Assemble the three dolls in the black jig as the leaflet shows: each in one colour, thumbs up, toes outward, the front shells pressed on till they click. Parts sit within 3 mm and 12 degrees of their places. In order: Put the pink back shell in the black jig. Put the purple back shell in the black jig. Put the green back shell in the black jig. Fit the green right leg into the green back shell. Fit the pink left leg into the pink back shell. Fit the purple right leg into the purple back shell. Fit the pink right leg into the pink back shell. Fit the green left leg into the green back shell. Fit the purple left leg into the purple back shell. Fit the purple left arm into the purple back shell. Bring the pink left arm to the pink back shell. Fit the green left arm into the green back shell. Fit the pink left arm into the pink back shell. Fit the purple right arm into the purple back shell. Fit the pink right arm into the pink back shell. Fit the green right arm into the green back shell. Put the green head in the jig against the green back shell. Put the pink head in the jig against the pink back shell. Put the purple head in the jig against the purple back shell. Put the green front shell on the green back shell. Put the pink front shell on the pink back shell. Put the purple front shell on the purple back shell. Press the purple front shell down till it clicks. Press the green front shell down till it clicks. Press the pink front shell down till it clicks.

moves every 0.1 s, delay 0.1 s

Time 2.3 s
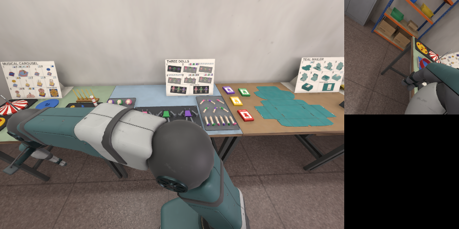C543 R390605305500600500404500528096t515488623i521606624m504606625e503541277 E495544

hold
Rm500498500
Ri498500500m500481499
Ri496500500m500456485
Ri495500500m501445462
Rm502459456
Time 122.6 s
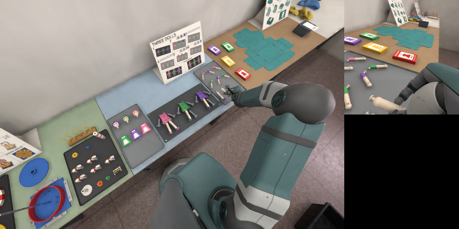C565 R590676371468584543581501559004t515532625i516559626m506544568e571558285 E553566

R484487476t501507498m500500499
R491494488t501508498i501492497
Rt501507498i501493498m500501498
R498500499500500500500t500505498i500494498m500500499
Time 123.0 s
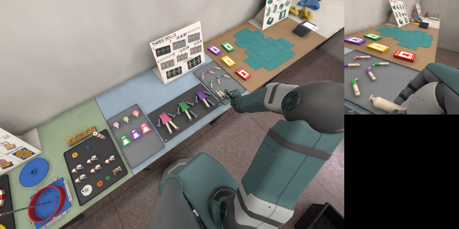C565 R586672365467585542580502560004t516532625i516559626m506544567e569553281 E553566

Rm500500501
hold
Rt501506499
B493500501
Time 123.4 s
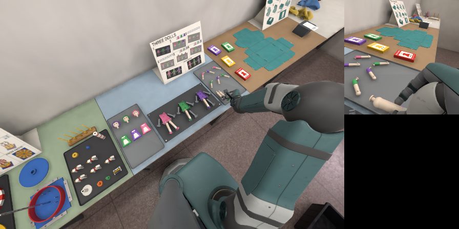C565 R585672365467585542580502560005t515532624i516559626m506544568e568553281 E553566

B480500501
R499499499 B465500500
B452500500
B443500500
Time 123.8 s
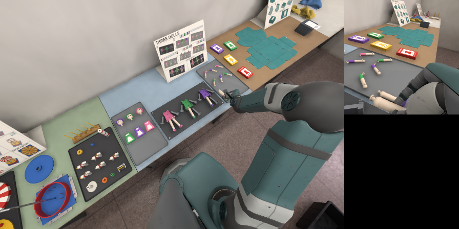C565 R585672365467585542580502560005t516532625i516559626m506544568e568553281 E553566

B437500500
B435500500
B436500501
B442500501
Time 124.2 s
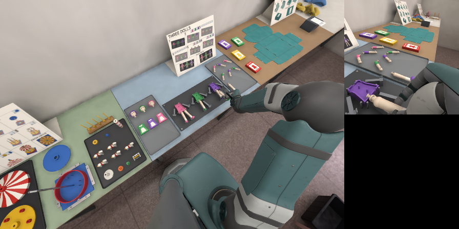C565 R586672365467585542580501560005t516532625i516559626m506544568e569553281 E553566

B451500501
B463500500
B477500500
B492500502
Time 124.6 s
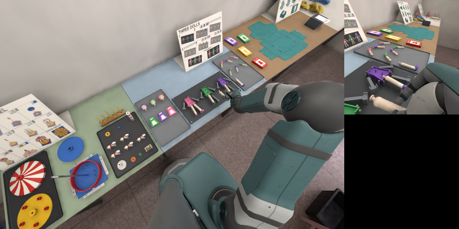C565 R586672365467585542580501560005t516532625i516559626m506544568e569553281 E553566

B509500514
B523501529
R500501502 B530501539
B526501532
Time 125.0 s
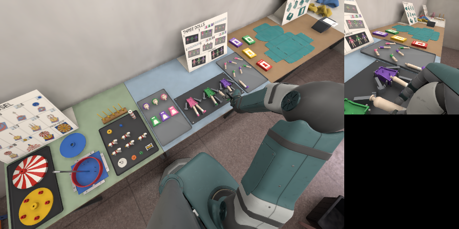C565 R585672365467584542580502560005t516532625i516559626m506544568e568553281 E553566

B513500516
R500498498
R499498498
hold
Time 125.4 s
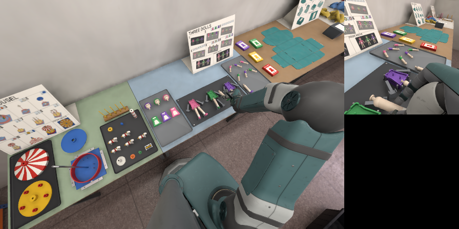C565 R586672365467585542580501560005t516532625i516559626m506544568e569553281 E553566

hold
hold
hold
hold
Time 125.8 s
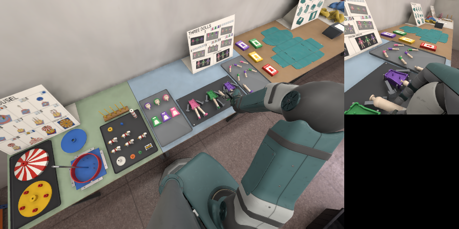C565 R586672365467585542580502560005t516532625i516559626m506544568e569553281 E553566

R500501500
R500506500499500500500
R501512500
R501520500498499500500
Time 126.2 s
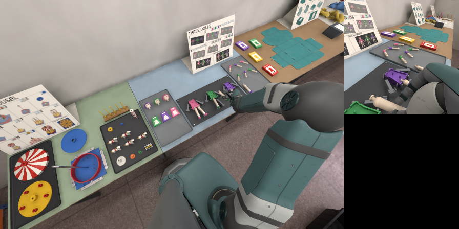C565 R586674365467585541580502560005t516532625i516559626m506544568e569554282 E553566

R501524500
R501524500
R501521500500500500500
R501515499
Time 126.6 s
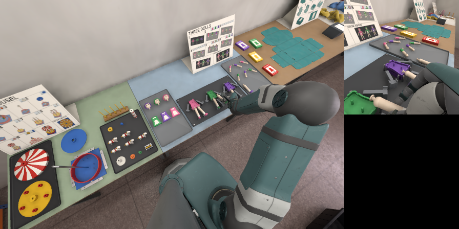C565 R586684365467586540580503560005t516532625i516559626m506544568e570561287 E553566

R501510499
R500505500
hold
R500500500
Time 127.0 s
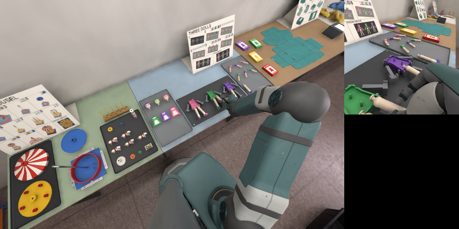C565 R586687365467586540580503560005t516532625i516559626m506544568e571563289 E553566

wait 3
R500501499
R500503499501499499500
R501505499
R501506499501500499500
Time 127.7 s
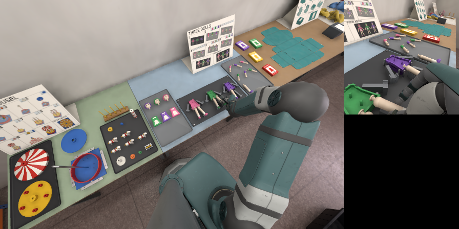C565 R586688364468586540579501561005t516532625i516559626m506544568e571564289 E553566

R500505500
R500503500
R500501500
hold
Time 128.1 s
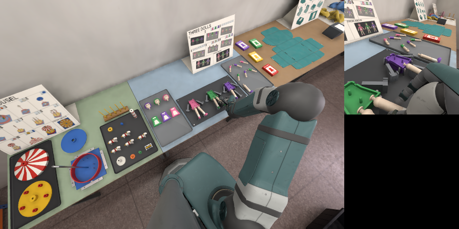C565 R586689365468585541579501561005t516532625i516559626m506544568e572565290 E553566

hold
Rt500503499i500497499
Rt499500500i500499500
Rt500498500i500502500
Rt500496500i499504500
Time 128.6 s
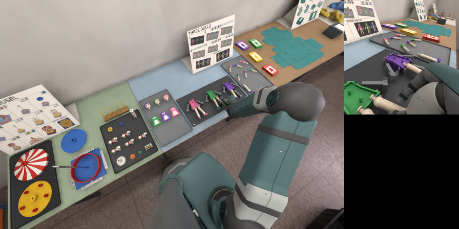C565 R586689364468585541579501561006t515531625i515559626m506544568e572565290 E553566

Rt500493500i499509499m500500502
Rt500495499i499507499m500499503
Rt500499500m500499504
Rt500502500i500501500m500499503
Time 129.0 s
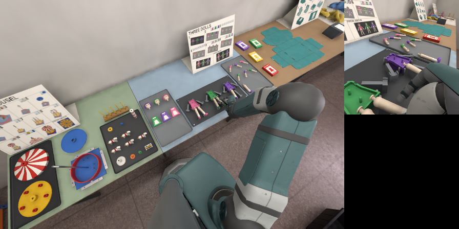C565 R586689364468585541579501561015t515525624i515567625m506543570e572565290 E553566

R500498500i500499500m500500502
R500495500m500500502
R500488499m500501502
R500479499
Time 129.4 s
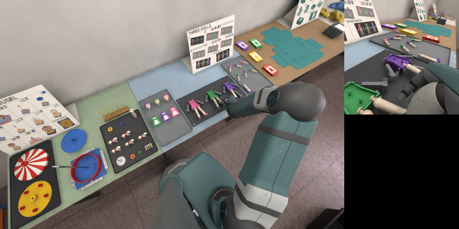C565 R586688364468585541579501561013t515527625i515567625m506543573e571563289 E553566

R505474495500502501500
R513474489499505502500
R523482479498509504500
R532491469497512506500
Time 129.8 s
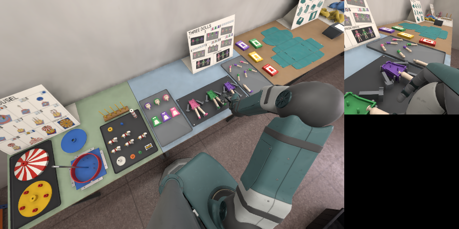C565 R590678361468585542582503557013t515527625i515566625m506544574e572555282 E553566

R536498463497515507500
R536500461497516507500
R531502464497514506500
R523501473497510505500
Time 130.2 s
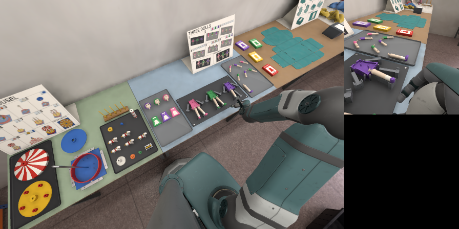C565 R603677347469584545591513539013t515527625i515566625m506544574e578551275 E553566

R514501483498506503500
R507500492
R503500497500501500500
hold
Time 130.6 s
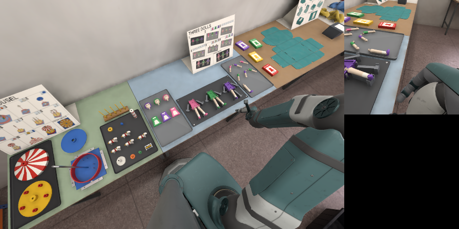C565 R608677341469584546593517531013t515527625i515566625m506544574e579550273 E553566

hold
hold
hold
B506500501
B517500502
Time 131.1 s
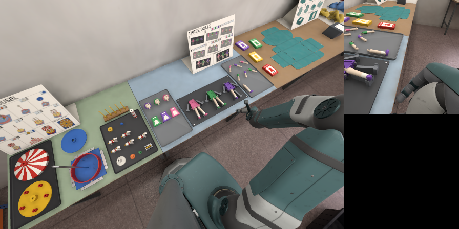C565 R608677341470583546594517531013t515527625i515566625m506544574e580550274 E553566

B530500504
R502501502 B541500507
B551501509
B559501509
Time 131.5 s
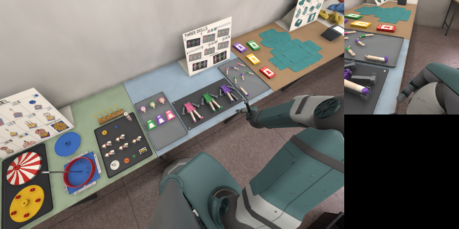C565 R608677341470583546594517531013t515527625i515566625m506544574e578550272 E553566

B565501508
B569501507
B570501508
B569501508
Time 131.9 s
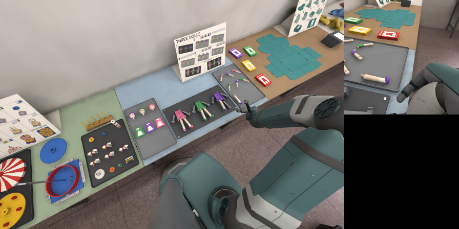C565 R608677341469583546593517531013t515527625i515566625m506544574e579550273 E553566

B565501507
B559500506
B551500504
B541500505
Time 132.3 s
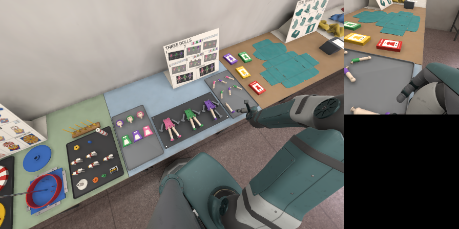C565 R608677341469584546593517531013t515527625i515566625m506544574e579550273 E553566

B529500505
B516500502
hold
hold
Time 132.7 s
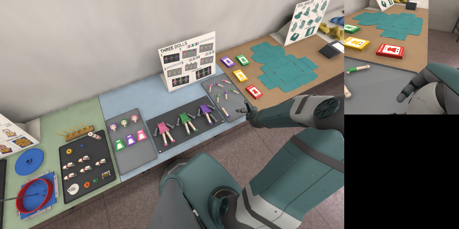C565 R608677341469584546593517531013t515527625i515566625m506544574e579550273 E553566

hold
hold
hold
hold
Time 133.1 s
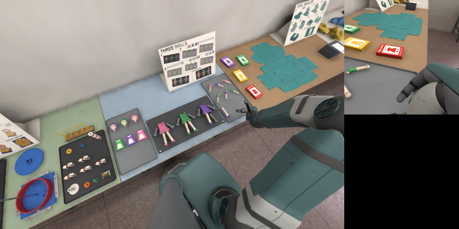C565 R608677341469583546593517531013t515527625i515566625m506544574e579550273 E553566

R493504502500498500500t500503500i500497500
R485508505499496500500t500505499i501497499m500500499
R474515509499493500500t500502500i500498500m500500501
R468519510499492500500t500503499i500497499m500500499
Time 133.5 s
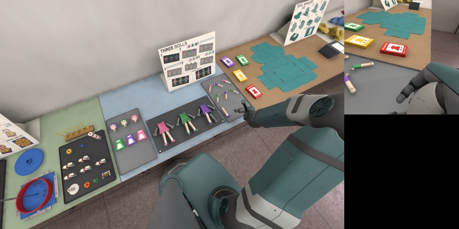C565 R602680343467584543592517536008t515531624i516564625m506544574e578552276 E553566

R472522509499493500500t500499500i500500501m500500501
R481522506499495500500t500503500i500498500m500500499
R490520502500497500500t500498500i500502500m500500501
R496516500t500499500i500501500
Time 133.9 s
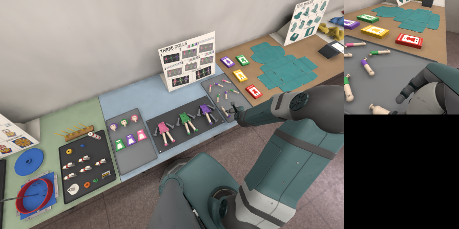C565 R594689345464585540589517542007t515532624i515563625m506543574e577558283 E553566

R499512500i500501500
R500508500
R500506500
R501506500
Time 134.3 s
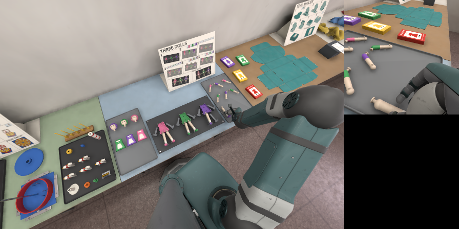C565 R594693345464584540589517543009t515530624i516564625m506544575e577561285 E553566

R502505500
R502503501
R501501500500500500500
hold
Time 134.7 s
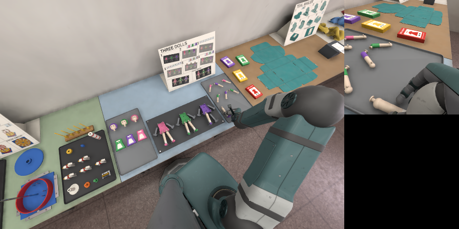C565 R594695345465585540589517543009t515530624i516564625m506544575e578563286 E553566

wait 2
Rt500504500i500496500
hold
R500501500i500496500
Rt499504500i500496500
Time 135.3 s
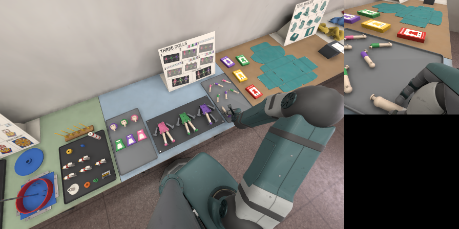C565 R594695345465585540589517543004t515533624i516561625m506544575e578563286 E553566

Rt500501500i500498500m500500499
Rt500505498i501495498m500500497
hold
Rt500508498i501493498m500500497
Ri501494499m500500497
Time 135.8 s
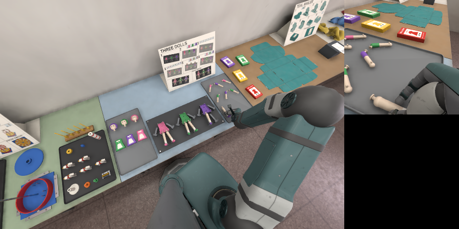C565 R594695345465585540589517543003t515533624i516559625m507544572e578563286 E553566

Rm500500497
Rt500507498m500500497
hold
R500499500i501493498m500500497
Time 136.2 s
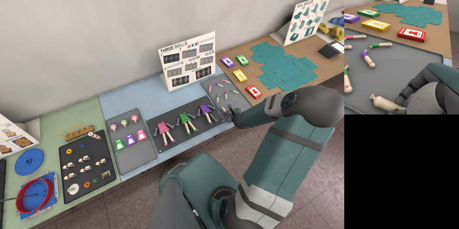C565 R594695345465585540589517542003t516534624i516560626m507544568e578563286 E553566

R500496500
R500489500
R500480500m500501498
R496473498
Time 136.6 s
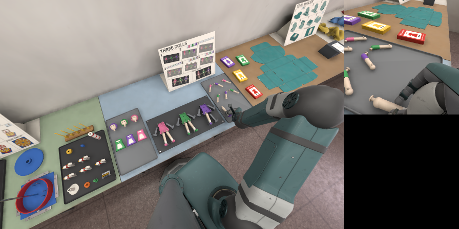C565 R594691345465585540589517542003t515534624i516559626m507544566e577559284 E553566

R488469497500498500500
R477470493500496500500
R465474489500494500500
R459478485500493500500
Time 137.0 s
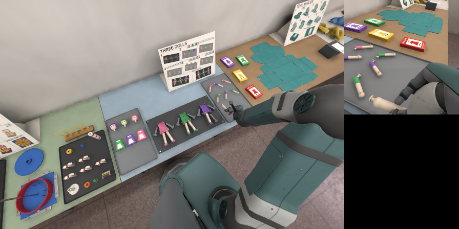C565 R586679342463584538587517547003t515534624i516559626m507545565e571549276 E553566

R457480483500492501500
R463484484500493501500
R472488488500495501500t502506499
R483493493499497500500
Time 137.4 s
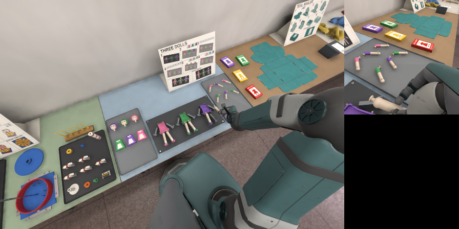C565 R572672336459584535582517554003t515534624i516559626m507545565e563542270 E553566

R491497498499498500500
hold
hold
hold
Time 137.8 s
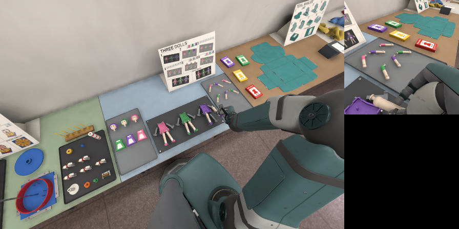C565 R570671335458584534581518556003t516534625i516559625m507545565e562541269 E553566

hold
R500506500499500501500
R500513500498500501500
R500520500498500501500
R500524499498500501500
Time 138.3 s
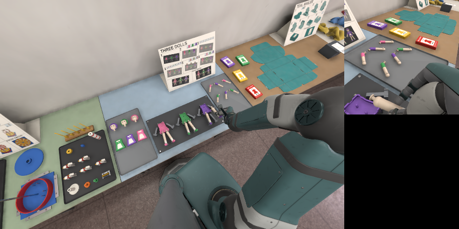C565 R569676335458585532581520555003t516534625i516559625m507545565e563544272 E553566

R500524500
R500521500499500500500
R500516500
R501510499
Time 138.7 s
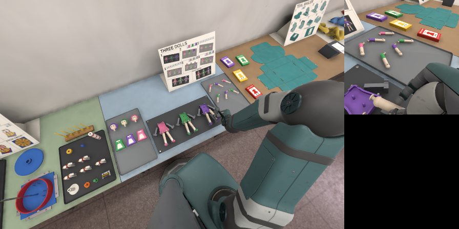C565 R569685335457585530581521555003t516534625i516559625m507545565e565550279 E553566

R501505500
hold
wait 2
R500501499
R500503499499500500500
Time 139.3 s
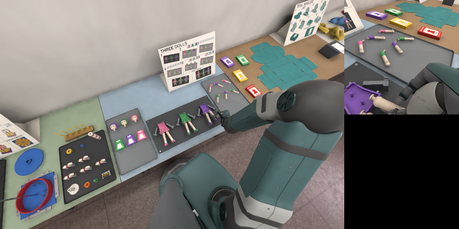C565 R569686335457585531581521555003t516534625i516559625m507545565e565551281 E553566

R500505499
R500505500499500500500
R500504500
R500503500
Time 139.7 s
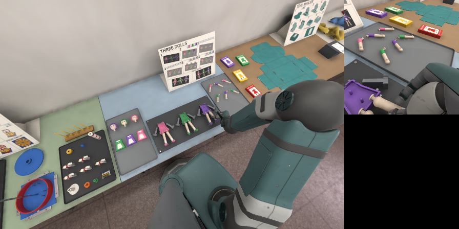C565 R569688335457585530581522555003t516534625i516559625m507545565e565552282 E553566

hold
hold
hold
Rt500504499i500497499
Rt499500500i500499500
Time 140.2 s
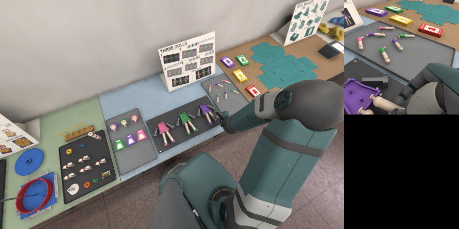C565 R569688335457585529581522555003t516534625i516559625m507545565e565553282 E553566

Rt500498500i500502500
Rt500496500i500504500
Rt501496500i500505500
Rm500500501
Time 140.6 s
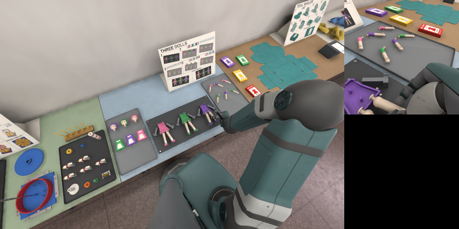C565 R569688335457585529581522555008t515531625i516562626m507545565e565553282 E553566

Rt500498500m500501503
Ri499500500m500499507
R500498500t499500500
R500495500m500500503
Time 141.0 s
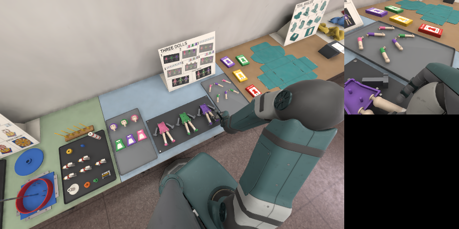C565 R569688335457585529581522555011t516528625i515565626m507544569e565553282 E553566

R500487499m499500502
R500477499m499500502
R500472500m500499503
R500475500m500500502
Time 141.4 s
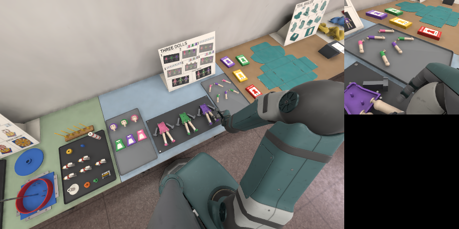C565 R569682335457585530581522555011t515529625i515565626m506544573e564547276 E553566

R500483500m500500501
hold
hold
hold
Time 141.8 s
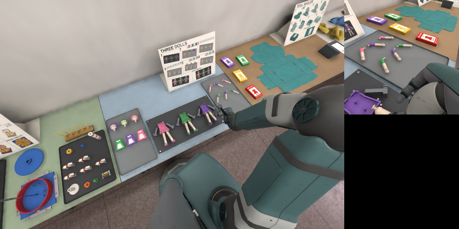C565 R570676335457585529581522555011t515529625i515565626m506544574e563544272 E553566

hold
R502500510500498499500
R505500521500496497500
R510500537499493495500
